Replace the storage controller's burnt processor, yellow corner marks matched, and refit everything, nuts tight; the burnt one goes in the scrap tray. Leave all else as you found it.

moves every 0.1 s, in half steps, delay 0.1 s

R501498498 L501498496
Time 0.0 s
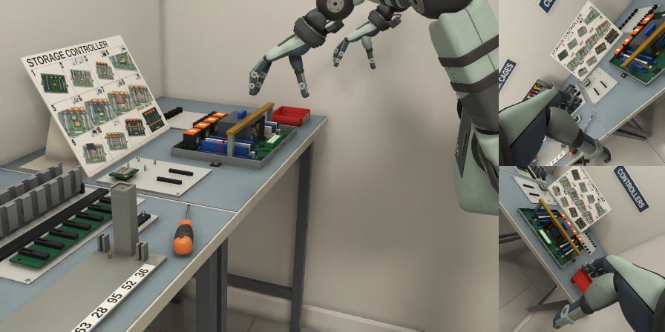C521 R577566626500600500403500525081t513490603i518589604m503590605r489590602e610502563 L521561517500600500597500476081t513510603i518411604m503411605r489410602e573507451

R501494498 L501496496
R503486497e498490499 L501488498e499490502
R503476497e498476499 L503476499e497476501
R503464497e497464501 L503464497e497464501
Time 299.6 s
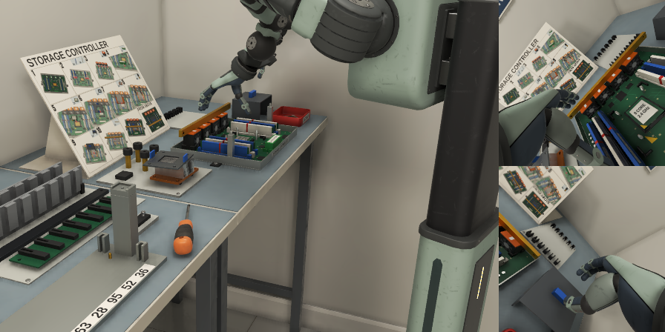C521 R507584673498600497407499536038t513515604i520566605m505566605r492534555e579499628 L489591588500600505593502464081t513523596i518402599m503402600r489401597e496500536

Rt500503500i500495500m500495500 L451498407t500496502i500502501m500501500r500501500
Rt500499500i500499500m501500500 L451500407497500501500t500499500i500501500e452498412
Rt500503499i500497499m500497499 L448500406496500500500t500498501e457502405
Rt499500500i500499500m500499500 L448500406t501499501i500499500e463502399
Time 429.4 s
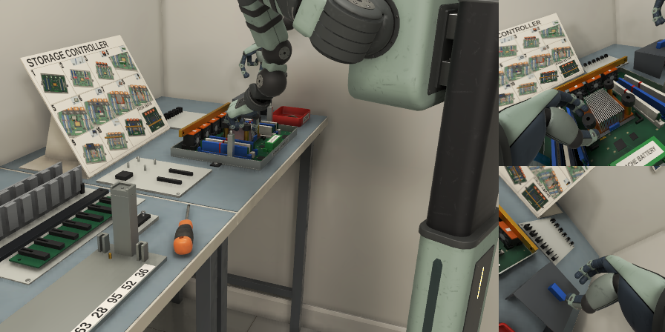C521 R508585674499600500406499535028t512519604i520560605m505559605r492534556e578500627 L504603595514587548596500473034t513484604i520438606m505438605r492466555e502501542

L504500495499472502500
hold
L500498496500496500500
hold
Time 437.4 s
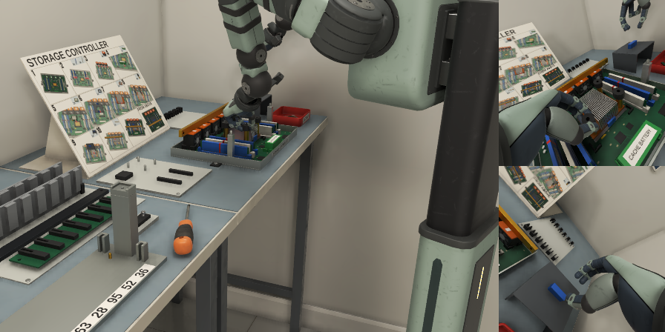C521 R508585674499600500406499535028t512519604i520560605m505559605r492534556e578499627 L503603595528587540581501442012t518476604i520451605m504453603r492466549e494500534

hold
Lt499458474m500516491r499499499
Lt499465482i497516492m500512493
Lt498487496i499506498m500504498r500500499
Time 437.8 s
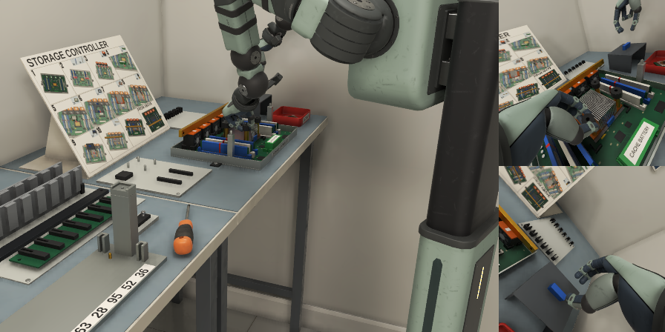C521 R508585674499600500406499535028t512519604i520560605m505559605r492534556e578499627 L503603596529587540580501439011t518476604i520451605m504453603r492465548e494500533

Lt500501500i499500500m499500500r501501501
Li498499500m499500500
Li499499500m499499500
Lt500499500i500499500m500499500
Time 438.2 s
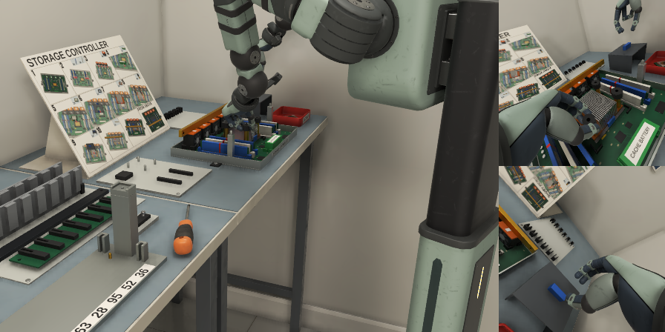C521 R507585674499600500406499535028t512519604i520560605m505559605r492534556e578499627 L503603596529587540580501439016t518480604i520450605m504452603r492465548e493500533

Lt500501499i500497500m500497500
Lt498504500i500492500m500492501r500500502
L501498498t496506500i499489500m501487501r500501504
Lt495505500r499501505
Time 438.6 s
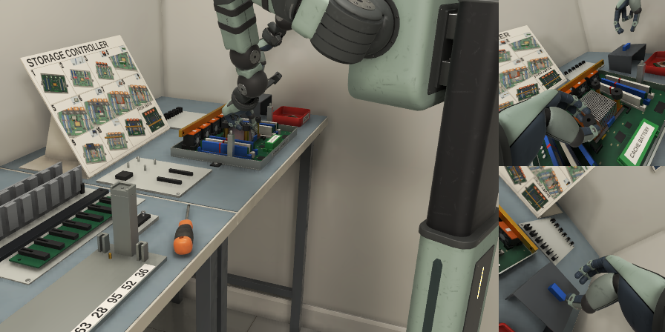C521 R508585674499600500406499535028t512519604i520560605m505559605r492534556e578500627 L503603595529587540579501439023t517482604i521445605m504447604r492465549e493500533

Lt496502500r499501505
Lt498500500i500498500
Lr500500502
L501498496500492500500m501498501
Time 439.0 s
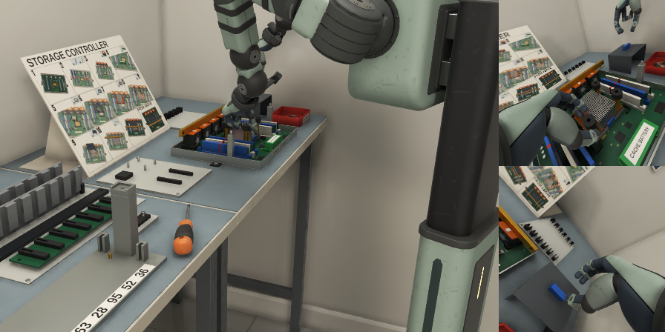C521 R508585674499600500406499535028t512519604i520560605m505559605r492534556e578500627 L503603595530587540579501439034t513485604i520438605m505439605r491467555e493500533

L503500497500480500500
L504502495498466499500
L507502494498454499500
L507500494500448500500
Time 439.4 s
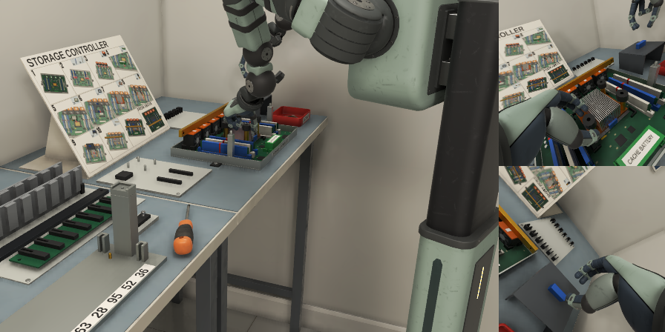C521 R507585674499600500406499535028t512519604i520560605m505559605r492534556e578500627 L503603595522587544589500455035t513485604i520437605m506437606r492466555e496500536

L506500496499448502500
L503498497499458502500
L503498497502474501500
L501500496502486501500
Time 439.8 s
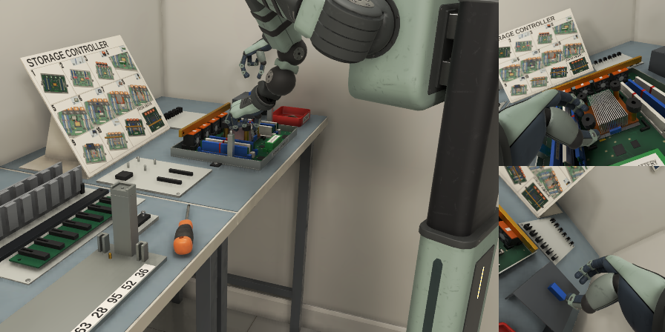C521 R508585674499600500406499535028t512519604i520560605m505559605r492534556e578500627 L504603595506587549599501486035t513485604i520437605m506437606r492466555e505505546

hold
hold
hold
Lt499498500i500501500m500502500
L501498496499502497500t499495500i500504500m500506500
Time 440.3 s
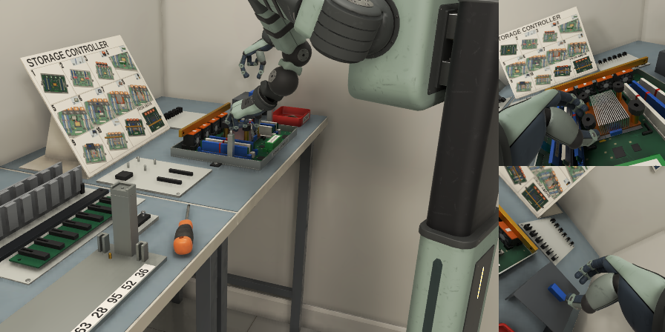C521 R507585674499600500406499535028t512519604i520560605m505559605r492534556e578500627 L503603595504587550600501490035t513485604i520437605m506437606r492466555e507506548

hold
L500498496500500500500t500496500i500504500m500506500
Lt500496500i500504500m500506500
Lt500496500i500504500m500506500
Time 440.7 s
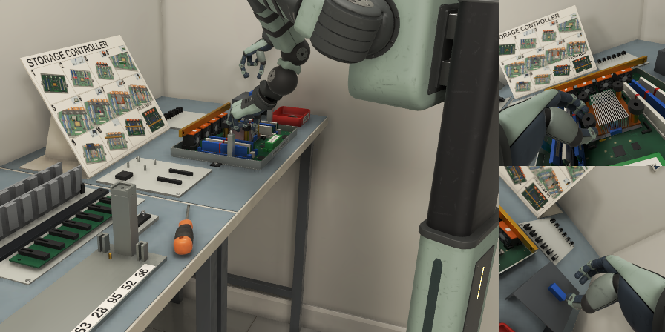C521 R508585674499600500406499535028t512519604i520560605m505559605r492534556e578500627 L504603595505587549599500490026t512480604i520441605m506443606r492466555e506506548

Lt500496500i500504500m500506499
Lt500501500i500504500m500506499
Li500504500m500501500
Li500504500
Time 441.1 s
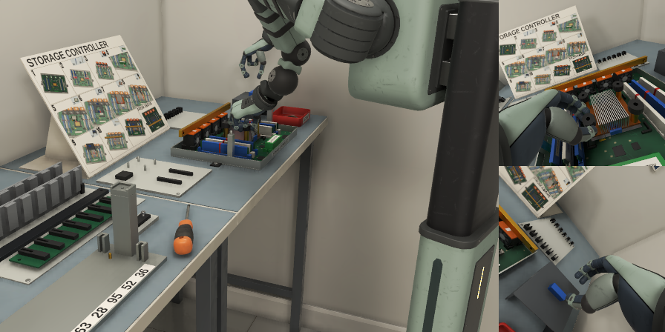C521 R508585674499600500406499535028t512519604i520560605m505559605r492534556e578500627 L504603595505587549599500490018t512478605i520446605m506448605r492466555e507506548

Li500504500
Lt500499500i500501500m500501500
Lt502480495i499508497m499510496r500500499
L501500498500502500500t504463483i497517492m499518490r500500498
L501500498500516500500t507455472i496523488m498523486
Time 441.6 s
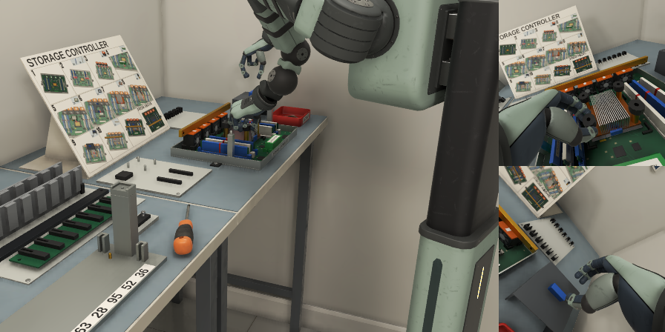C521 R508585674499600500406499535028t512519604i520560605m505559605r492534556e578500627 L503603595505587549599500490016t512478604i520449605m505450605r492466555e506506548

L498498499500530500500i496523488m500520487r500500498
L494498498502536501500t507457473i495525487r500500498
L496496500503536499500m500519489r500500498
L496496500502538501500t504457472m500517491r500500498
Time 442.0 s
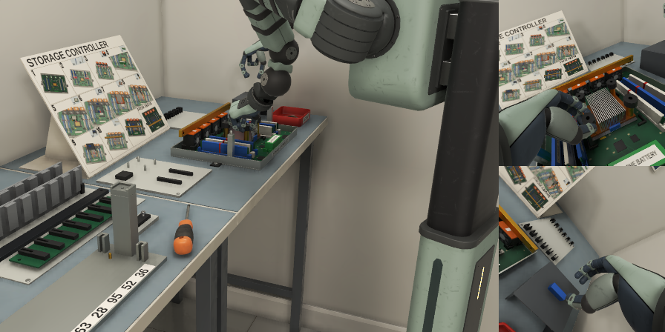C521 R508585674499600500406499535028t512519604i520560605m505559605r492534556e578500627 L504603595513587547596500472011t515475604i520449605m504455603r492466552e501504542

L497494503502538501500m500515492r500500498
L499494504500536500500t501456471m500513493r500500498
L499492504503534499500
L500492504503524499500t499456471m500511494r500499498
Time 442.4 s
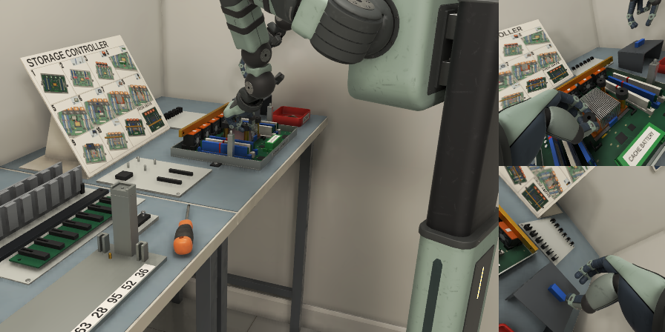C521 R507585674499600500406499535028t512519604i520560605m505559605r492534556e578500627 L503604595525587541585500447009t519476604i521450605m504458602r492466550e494501534

L501492503
hold
Lt498456470r500499499
Lt498462480i496519491m500508496
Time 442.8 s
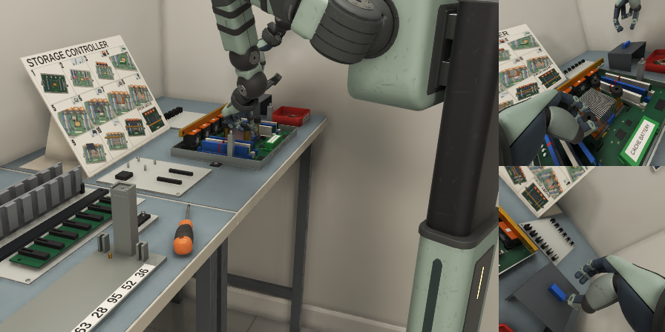C521 R507585674499600500406499535028t512519604i520560605m505559605r492534556e578500627 L503604595530587539579500439009t519476604i521450605m504458602r492465548e492501532

Lt498486496i498507498m500503499
Lt501500500i501500500m501500500r500501501
Lt501501500i505500500m501499500
hold
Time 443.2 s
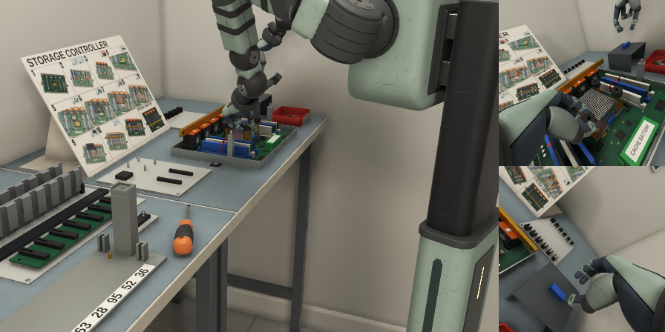C521 R507585674499600500406499535028t512519604i520560605m505559605r492534556e578499627 L503603595530587539579500439012t519477605i520448605m503458602r492465548e492500532

Lt500500499i501500500m500498500
Lt500501499i501497500m500496500
Lt498504499i500493499m500489501r500500502
Lt495507500i499489500m500481502r500500504
Lt494506500m503478502r500501505
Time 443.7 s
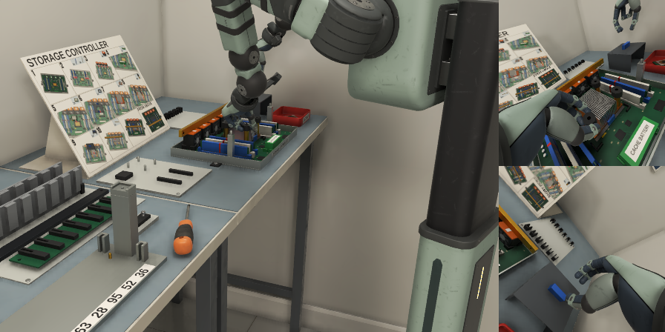C521 R507585674499600500406499535028t512519604i520560605m505559605r492534556e578499627 L503603595530587539579500439018t519480604i521446605m503454602r492466549e492500532

Lt495503501i499495501m503487502r500500504
Lt497500500m501497501r500500503
L499500497500498500500m501499501
L499500497500492500500
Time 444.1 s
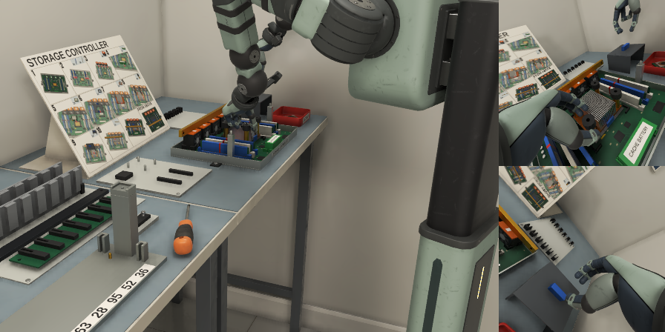C521 R508585674499600500406499535028t512519604i520560605m505559605r492534556e578500627 L503603595530587539579500439036t513485604i520437606m505437605r492466554e492500532

L501502496500482500500r500500501
L504502495498466499500m500499501
L505502493498452499500
L507500494500448500500
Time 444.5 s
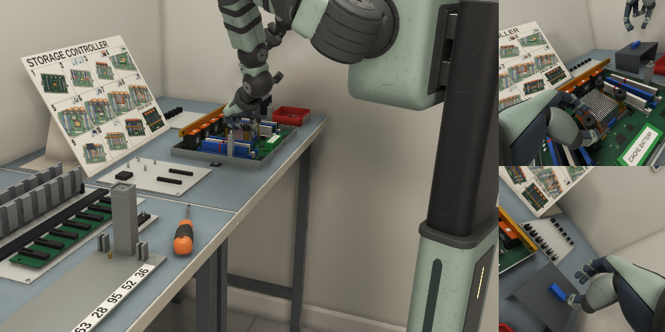C521 R507585674499600500406499535028t512519604i520560605m505559605r492534556e578500627 L503603595524587543587500451035t513484604i520437606m506437605r492466555e495501535

L506498496500448500500m499501500
L505498498499460502500
L503498497501474503500
L501498496502486501500
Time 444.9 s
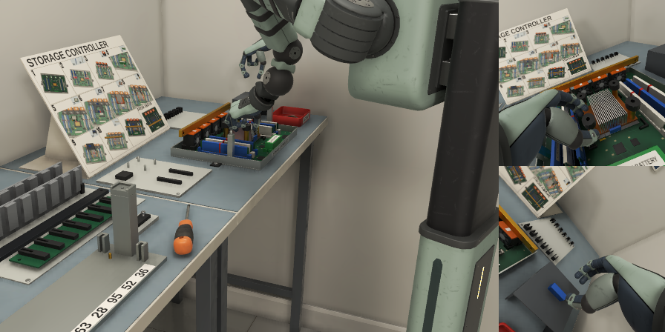C521 R508585674499600500406499535028t512519604i520560605m505559605r492534556e578500627 L504603595508587549599500483035t513484604i520437606m505437606r492466556e504505546

L500500496500494500500
L500500496
hold
Lt500499501i500503500m500503500
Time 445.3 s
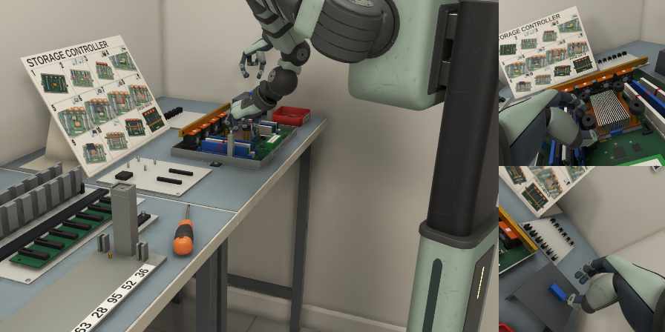C521 R507585674499600500406499535028t512519604i520560605m505559605r492534556e578500627 L503603595504587549600501490034t513484604i520437606m505437606r492466556e506507548

Lt500496501i500507500m500506500
Lt500496500
Lt500494500i500507500m500506500
L501498498t500494500i500507500m500506500
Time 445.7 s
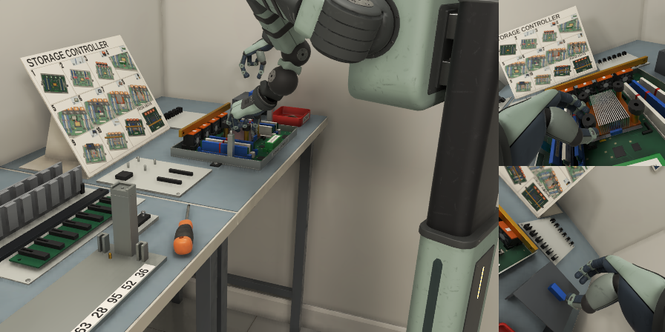C521 R508585674499600500406499535028t512519604i520560605m505559605r492534556e578500627 L503603595504587549599501490026t513481605i520443606m505443606r492466556e506507548

Li500507500m500506500
Lt499500500i500507500m500506500
Lt500501499m500506499
L501500496i499502499m500506499
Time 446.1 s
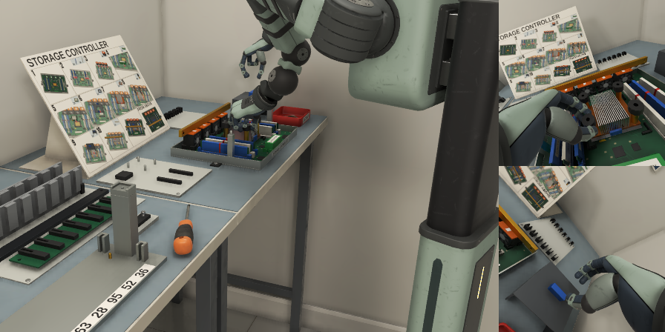C521 R508585674499600500406499535028t512519604i520560605m505559605r492534556e578500627 L503603595504587549599501490017t512479605i521449606m505449606r492466556e506506548

Lt501487497i498507497m500504498
Lt503468488i497516493m500511493r500500498
Lt506455475i495524488m499519487
Lt505461480i496522490m499517490r500500497
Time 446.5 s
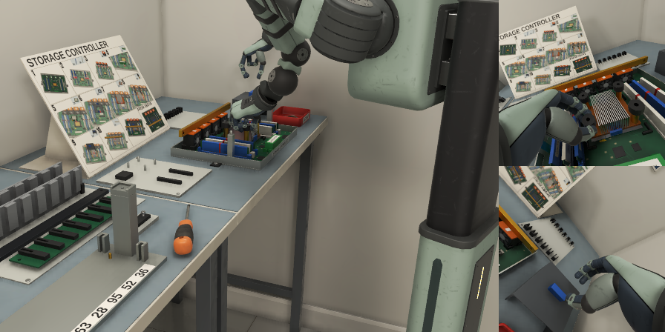C521 R508585674499600500406499535028t512519604i520560605m505559605r492534556e578500627 L503603595504587549600501490013t512477604i521450606m506451605r492466555e506507548

Li494522489
L499498497500504500500t506461478i494524488m499518490r500500498
L499498497500516500500r500500498
L496498499500530500500t505466483i495521490m500515492r500500498
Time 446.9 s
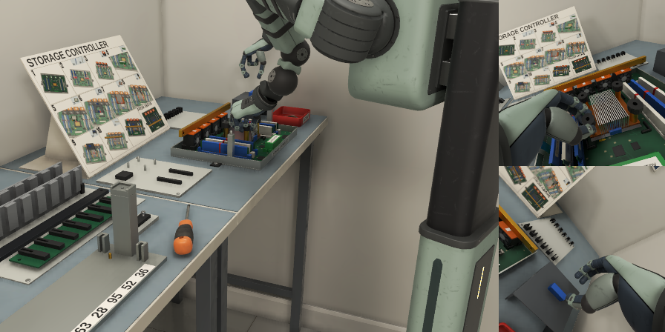C521 R508585674499600500406499535028t512519604i520560605m505559605r492534556e578500627 L504603595506587549599501487012t512475604i521450606m504452604r492466552e506506547

L496498499501536498500r500500498
L496496499503536499500t504463481i494522490m500515492r500500498
L498496499502538501500t504459476i493523488m500516491r500499498e458490452
L497496501502538501500t504456472i493525486m500517490r500499498
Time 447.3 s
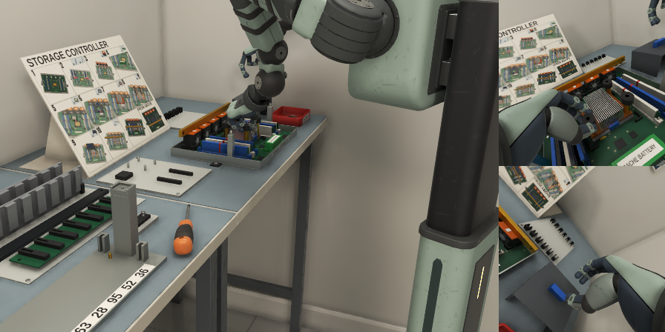C521 R507585674499600500406499535028t512519604i520560605m505559605r492534556e578500627 L504603595519587546593500462010t515476604i522452606m503454603r492466550e498503539

L497496501500538500500t504455470i493525485r500499498
L497494501500534500500i493526485
L500492500503522499500m500514493r500499499
hold
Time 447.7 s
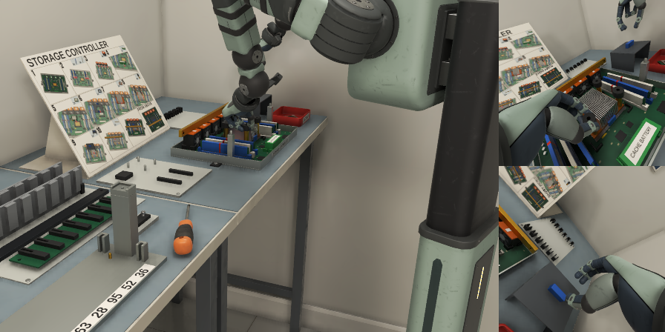C521 R507585674499600500406499535028t512519604i520560605m505559605r492534556e578500627 L503604595529587539580500440010t520476604i521452606m505457602r492465548e492501532

Lt498455470m500512494
L503492499
Lt499462480i495520490m501509495
Lt498486496i498507497m501503498
Lt501500500i500499500m501500500
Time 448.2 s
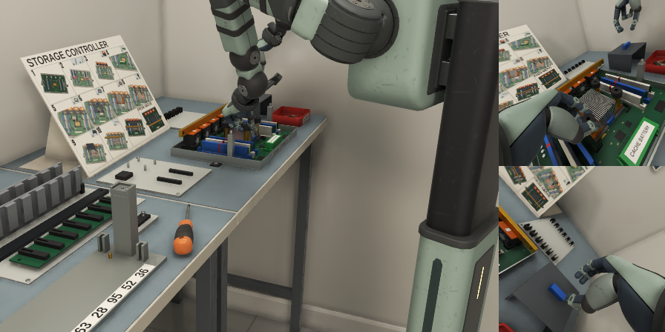C521 R507585674499600500406499535028t512519604i520560605m505559605r492534556e578499627 L503604595529587539579501439009t519476604i521452606m503457602r492464547e491502531

Lt501501500m501499500
hold
Lt500500499i500500499m500499500
Lt500502499i500498499m500497499
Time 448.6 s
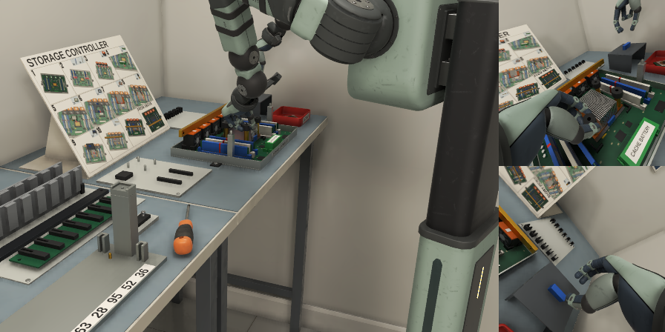C521 R507585674499600500406499535028t512519604i520560605m505559605r492534556e578499627 L503603595530587539579500439014t520479605i521449606m503455603r492464547e491501531

Lt497504499i500492499m500491500r500501502
Lt494507500i500488500m500484502r500501504
Lt494505500i499489500m503480502r500501504
Li499494500m502488502r500501505
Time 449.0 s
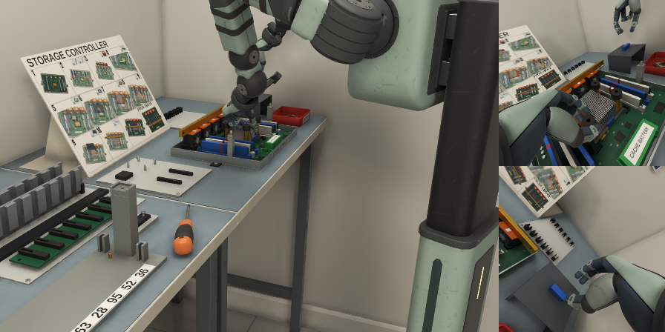C521 R507585674499600500406499535028t512519604i520560605m505559605r492534556e578499627 L503603596530587540579501439025t518482604i521443605m503447603r492465549e491501530

Lt498500500i499499500m502496501r500501504
L499498497r500501504
L499488497
L502474501
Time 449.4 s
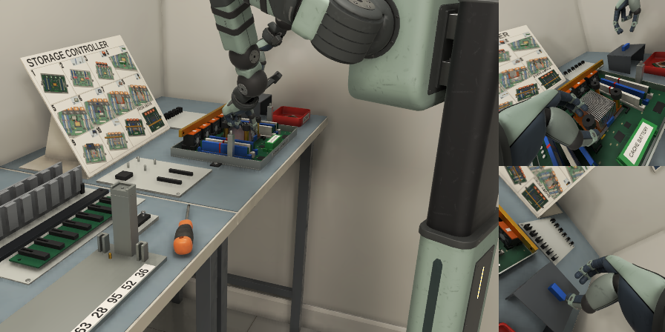C521 R508585674499600500406499535028t512519604i520560605m505559605r492534556e578500627 L503603595530587539579500439035t514485604i520437605m505437605r492466554e491501530

L511462515500492500500
L519456535500482500500t499500500
L529472560497472501500
L533496577497464501500
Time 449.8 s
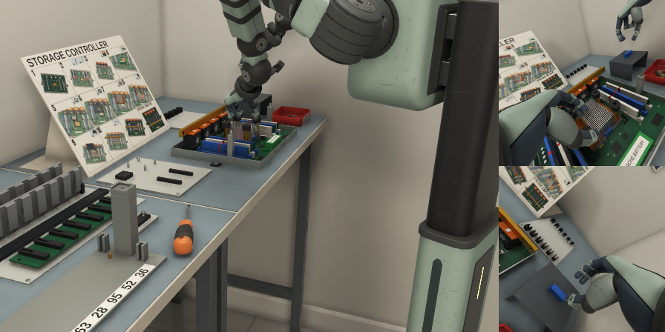C521 R507585674499600500406499535028t512519604i520560605m505559605r492534556e578500627 L505595600528587541583500444035t513484604i520437605m505437605r492467555e496495532

L530520562500468500500
L519538539502478501500
L507538515
L500530500
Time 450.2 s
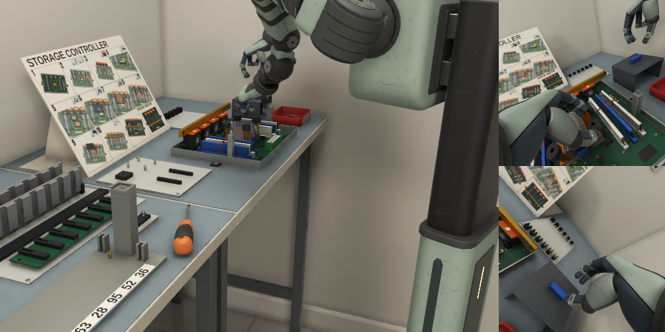C521 R508585675499600500406499535028t512519604i520560605m505559605r492534556e578500627 L510599614518587546593500463035t513484604i520437605m505437605r492467555e508502548

L500516496
hold
L503498497500500500500
hold
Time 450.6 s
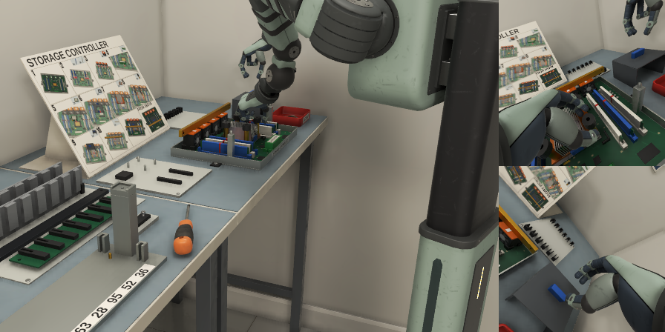C521 R507585674499600500406499535028t512519604i520560605m505559605r492534556e578499627 L510603614517587546593501464035t513484604i520438605m505437605r492467555e509506549

Lt500499500i500502500m500501500
L499498497t500496500i500505500m500505500
L497498497501498498500
Lt500496500i500505500m500505500
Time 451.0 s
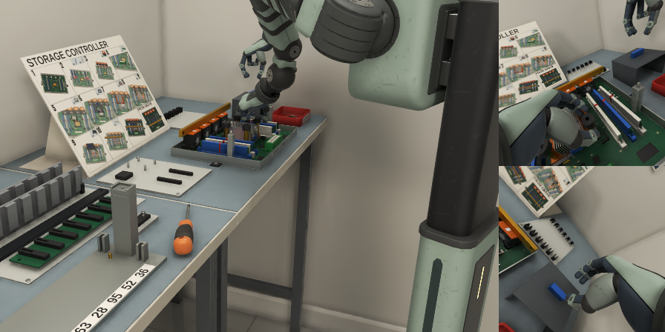C521 R508585674499600500406499535028t512519604i520560605m505559605r492534556e578500627 L511603614517587546593501464032t513484604i520439605m505438605r492467555e509506549

Lt500497500i500505500m500505500
Lt500497500i500505500m500505500
Lt500497500i500505500m500505500
Lt500497500i500505500m500505500
